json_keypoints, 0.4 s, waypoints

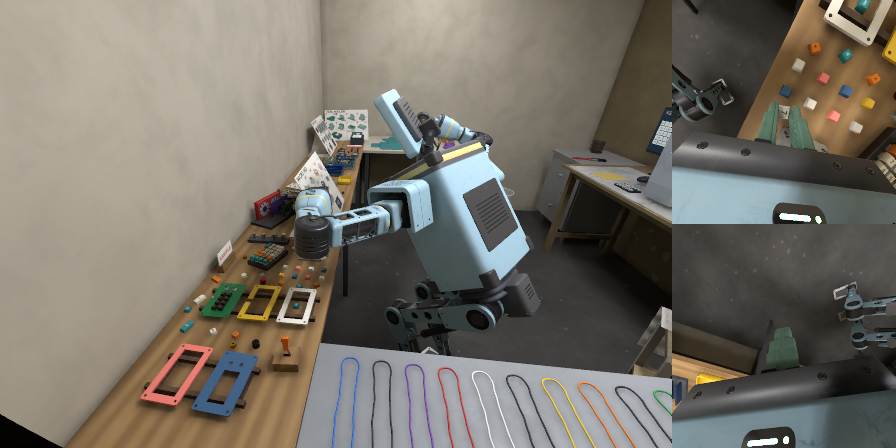R 461 -412 193, -1 0 -100, -98 22 1, 0. L 275 429 49, -38 26 -89, 58 81 -1, 17. Base. Camera -435 1009 645, 66 -60 -46, -68 -74 -1
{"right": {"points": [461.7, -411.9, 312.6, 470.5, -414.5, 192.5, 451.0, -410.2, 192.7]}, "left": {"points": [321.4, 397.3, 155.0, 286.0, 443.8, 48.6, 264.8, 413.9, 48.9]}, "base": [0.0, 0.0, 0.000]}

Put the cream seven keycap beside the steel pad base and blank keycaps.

{"right": {"points": [461.9, -412.0, 312.2, 470.6, -414.7, 192.1, 451.1, -410.3, 192.3]}, "left": {"points": [321.0, 397.3, 145.5, 280.4, 436.7, 39.2, 268.9, 420.3, 39.4]}, "base": [0.1, -0.1, 0.000]}
